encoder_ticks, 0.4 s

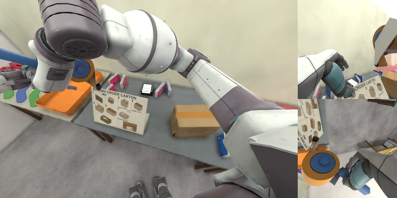R joints 84 16 -60 134 57 -76 -88, 459 228 593, 76 64 -10, -47 45 -76, 16, tips 22 38 153, 30 76 154, 6 73 151. L joints 106 66 -117 90 5 53 109, 647 270 386, -20 -75 -63, -63 59 -50, 70, tips 21 -13 154, 30 -103 154, 6 -103 155. Torso joints 556. Base. Head -14 52. Camera 119 -18 769, 60 -15 -78, -25 -97 0
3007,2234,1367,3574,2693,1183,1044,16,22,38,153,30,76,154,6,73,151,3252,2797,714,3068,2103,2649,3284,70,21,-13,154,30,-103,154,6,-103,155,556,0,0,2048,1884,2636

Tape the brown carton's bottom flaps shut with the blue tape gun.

3045,2314,1497,3576,2894,1151,1035,1,14,64,143,30,60,149,7,62,146,3252,2798,714,3069,2103,2648,3283,70,21,-12,153,30,-103,154,6,-103,155,556,0,0,2048,1883,2636
